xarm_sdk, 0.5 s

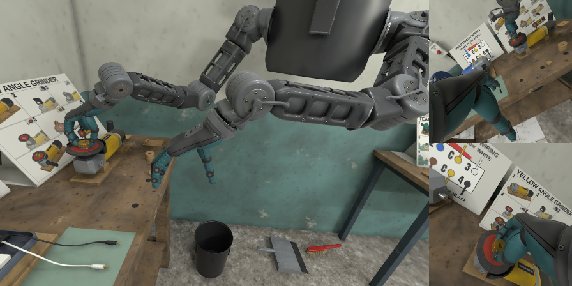R 554 -551 131, 2 -3 -100, 36 -93 3, 27, tips 15 26 124, 24 67 125, 6 69 125, -10 42 57. L 577 -174 164, 0 1 -100, -46 89 1, 96, tips 15 12 123, 21 -106 124, 4 -106 125, -13 -107 122. Base. Camera 891 15 427, -83 -35 -43, -43 90 10
right.set_servo_cartesian([553.5, -551.4, 130.6, 178.2, -0.5, 20.9])
right.set_gripper_position(241)
right.move_thumb(15.1, 25.9, 123.9)
right.move_index(24.0, 67.4, 125.3)
right.move_middle(5.9, 68.8, 125.4)
right.move_ring(-9.8, 42.0, 56.7)
left.set_servo_cartesian([577.4, -174.1, 163.5, 179.7, 0.1, -152.4])
left.set_gripper_position(850)
left.move_thumb(15.1, 12.0, 123.1)
left.move_index(21.1, -105.7, 124.2)
left.move_middle(4.0, -106.2, 125.3)
left.move_ring(-12.5, -106.9, 121.5)
base.move(0.0, 0.0, 0.0)

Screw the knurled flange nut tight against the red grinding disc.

right.set_servo_cartesian([554.9, -553.9, 131.5, 177.7, -0.6, -40.9])
right.set_gripper_position(109)
right.move_thumb(18.9, 62.8, 108.1)
right.move_index(20.9, 47.0, 118.3)
right.move_middle(5.4, 48.6, 117.2)
right.move_ring(-9.8, 43.0, 55.7)
left.set_servo_cartesian([577.0, -174.8, 163.6, 179.7, 0.1, -152.4])
base.move(0.1, 0.2, 0.0)
